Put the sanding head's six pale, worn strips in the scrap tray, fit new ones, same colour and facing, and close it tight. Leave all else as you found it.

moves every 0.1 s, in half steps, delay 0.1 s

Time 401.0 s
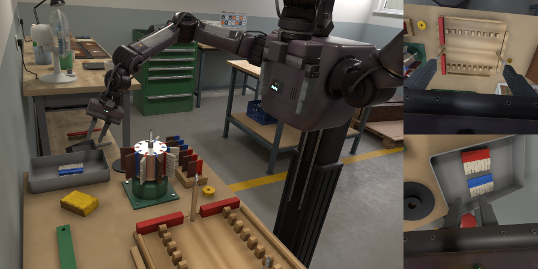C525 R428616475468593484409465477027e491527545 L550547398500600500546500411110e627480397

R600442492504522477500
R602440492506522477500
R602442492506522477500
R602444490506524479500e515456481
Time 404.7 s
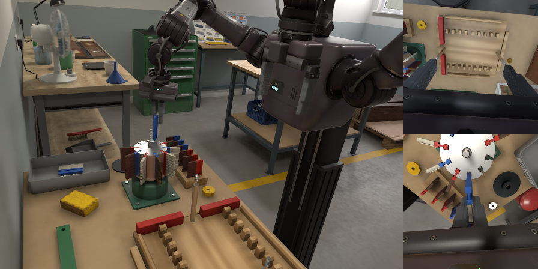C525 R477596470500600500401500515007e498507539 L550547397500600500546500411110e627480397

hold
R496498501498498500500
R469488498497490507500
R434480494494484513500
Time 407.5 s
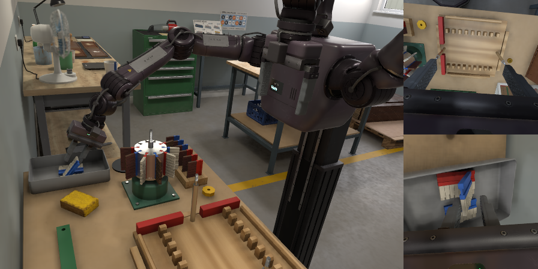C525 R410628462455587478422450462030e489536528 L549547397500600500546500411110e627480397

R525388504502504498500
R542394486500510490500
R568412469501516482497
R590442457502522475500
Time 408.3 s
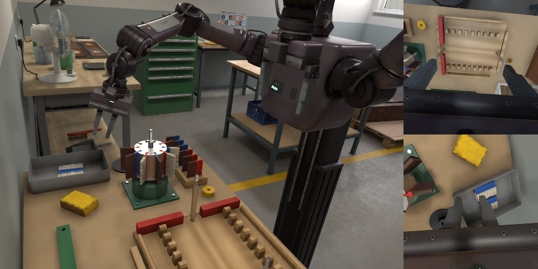C525 R440602449475596488405473485027e493521524 L550547397500600500546500411110e627480397

R617500448509530470500e528490420
R615502449509530472500e536482418
R606510454510530476500e537488424
R570538471507520482500e521514447
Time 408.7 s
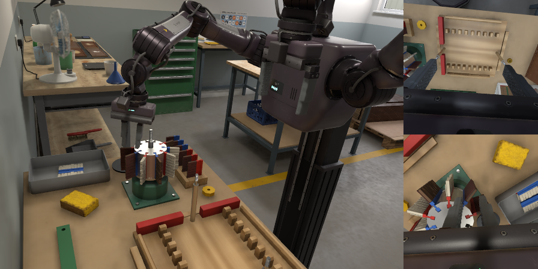C525 R468603436496600499401497510027e500518504 L550547397500600500546500411110e627480397

R529564491502508491500e503534471
R509568502e495538485
R501552506500500500473
R501528504
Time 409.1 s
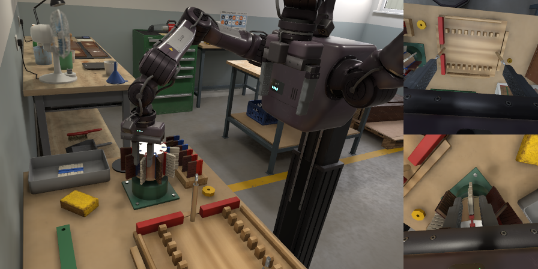C525 R472615434500600500401500514027e500523501 L550547397500600500546500411110e627480397

hold
hold
hold
hold
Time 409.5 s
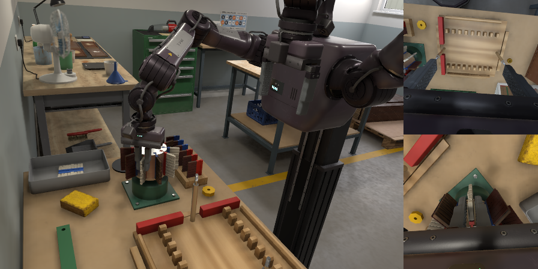C525 R472618434500600500401500514007e500525501 L550547397500600500546500411110e627480397

hold
hold
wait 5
R501498506
hold
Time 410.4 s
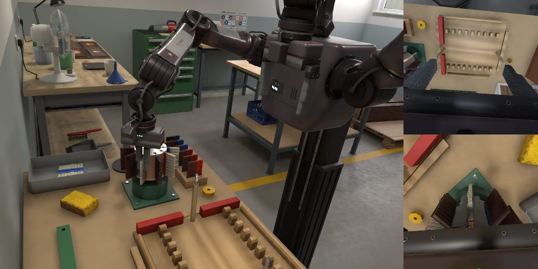C525 R472618434500600500401500514007e500525501 L550547397500600500546500411110e627480397

hold
R501478504
R501454504
R501432504
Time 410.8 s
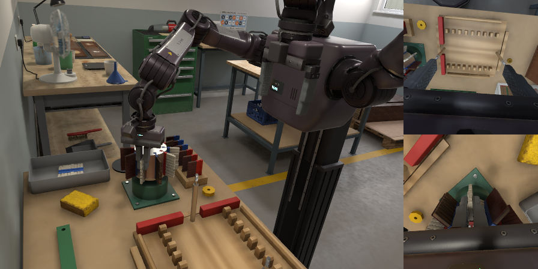C525 R471614434500600500401500514007e500522502 L550547397500600500546500411110e627480397

R501422504
R501426504e522456496
R501440504e521462494
R503464504e513480494
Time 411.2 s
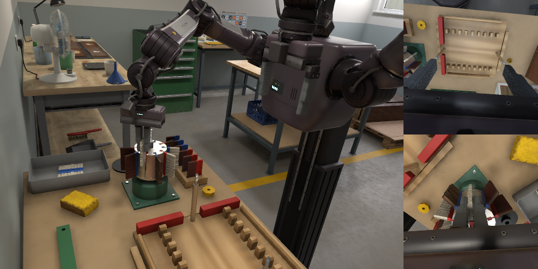C525 R471601434500600500401500514007e503515502 L550547397500600500546500411110e627480397

R503488504500500500500
hold
hold
R473488519497494507500
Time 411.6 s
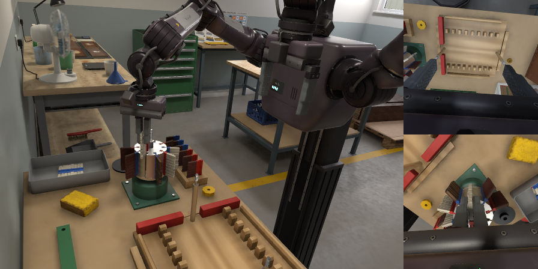C525 R471596434500600500401500514007e504512502 L550547397500600500546500411110e627479397

R443478535494486513500
R417488548493480516500
R401506557493476520500
R393512558492474522500e475514551
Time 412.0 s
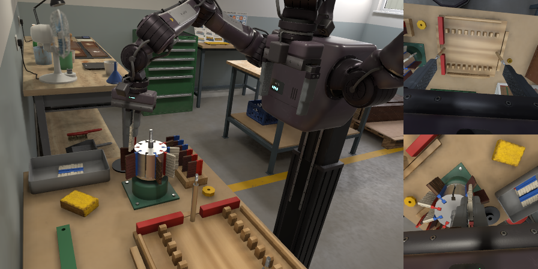C525 R457594442491599496400491502007e501510511 L550547397500600500546500411110e627479397

R395512558492474524500e470528556
R395512560494474525500e471532554
R397510559496476525500e474536547
R397512557496476525500e479536542
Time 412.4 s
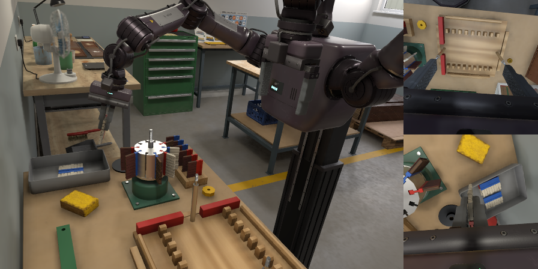C525 R436597453477597489404475485007e496514522 L550547397500600500546500411110e627480397

R399520557498476525500e482542536
R404536554498478525500
R415556546498482523500
R435578534499486518500
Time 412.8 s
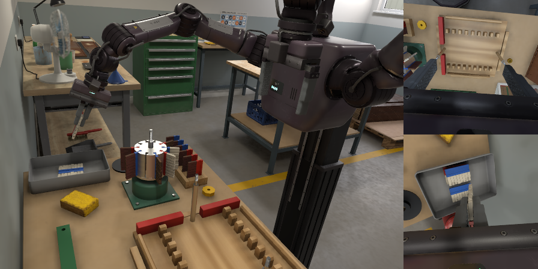C525 R410604467460590481416456468007e491525532 L550547397500600500546500411110e627480397

R460598524500490512500
R482606511
R498602500498498502500
R506582497
